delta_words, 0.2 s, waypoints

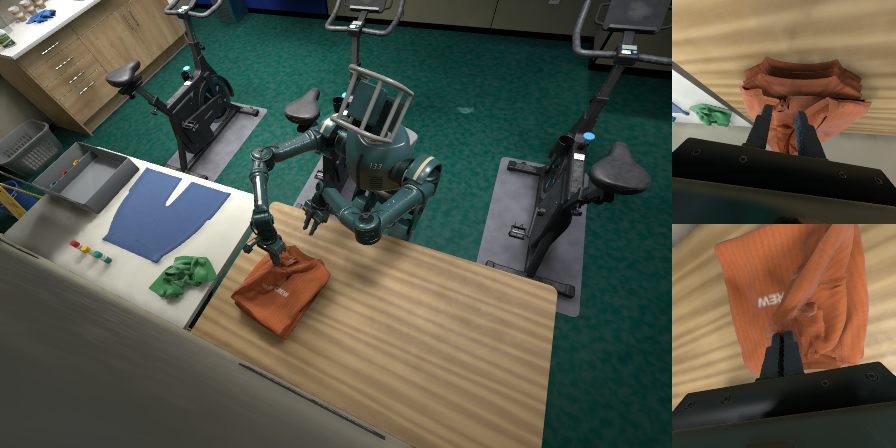R -371 1069 504, -3 95 -30, -81 16 56, 3. L -263 1121 671, -46 79 -41, 66 0 -75, 30. Base. Camera 2079, -11 85 52, 99 13 0

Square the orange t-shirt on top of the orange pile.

R right 1 down 7 away 3 tipnear 1 ccw 1 tipright 1 close 3 L right 0 B500500500
